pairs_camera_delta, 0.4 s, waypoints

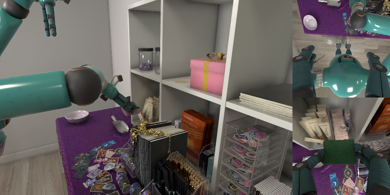R -79 37 850, 67 56 49, 41 27 -87, 73, tips 0 -50 145, 12 39 147, -12 42 147. L -356 -247 703, 1 95 31, 49 26 -83, 126, tips 0 75 145, 12 -74 147, -12 -74 147. Camera 1258, -1 -95 -31

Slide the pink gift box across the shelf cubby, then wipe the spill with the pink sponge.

R: position x=+33 y=-54 z=-72 rotation rx=+0.0 ry=-0.3 rz=-0.6 grip=-16 thumb thumb_x=+0 thumb_y=+3 thumb_z=+0 index index_x=+0 index_y=-2 index_z=+0 middle middle_x=+0 middle_y=-2 middle_z=+0 | L: position x=+0 y=+0 z=+0 rotation rx=+0.0 ry=+0.1 rz=+0.0
